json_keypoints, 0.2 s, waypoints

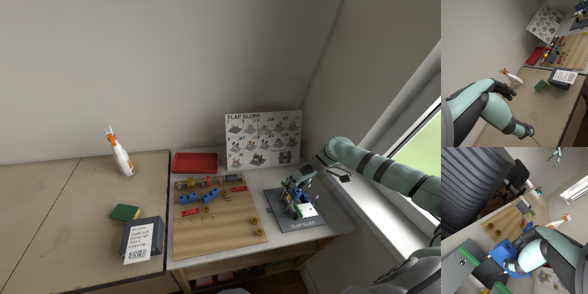R 356 -447 873, 0 1 -100, 19 98 1, 15, tips 12 25 104, 17 52 105, 3 53 105. L 358 379 1119, 0 0 -100, -87 50 0, 64, tips 13 -1 104, 17 -78 106, 3 -77 105. Base. Head -22 36. Camera 127 -33 1399, 69 -30 -66, -37 -93 4
{"right": {"points": [355.8, -448.3, 993.2, 353.0, -464.6, 873.1, 359.7, -430.3, 873.4], "thumb": [12.5, 24.8, 104.0], "index": [17.3, 52.0, 105.2], "middle": [3.5, 52.6, 105.0]}, "left": {"points": [358.1, 378.4, 1239.4, 321.8, 399.7, 1119.4, 394.6, 357.9, 1119.4], "thumb": [12.8, -1.3, 104.5], "index": [17.4, -78.1, 105.6], "middle": [3.0, -77.4, 104.9]}, "base": [0.0, 0.0, 0.000], "head": [-0.383, 0.627]}

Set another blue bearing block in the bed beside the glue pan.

{"right": {"points": [355.2, -448.0, 988.2, 354.8, -456.6, 868.1, 358.6, -436.9, 868.4], "thumb": [13.8, 41.3, 98.4], "index": [16.9, 40.3, 101.1], "middle": [3.7, 46.1, 102.2]}, "left": {"points": [357.8, 378.5, 1239.5, 321.6, 399.7, 1119.5, 394.4, 357.9, 1119.5], "thumb": [12.9, -1.2, 104.5], "middle": [3.0, -77.4, 104.8]}, "head": [-0.381, 0.628]}
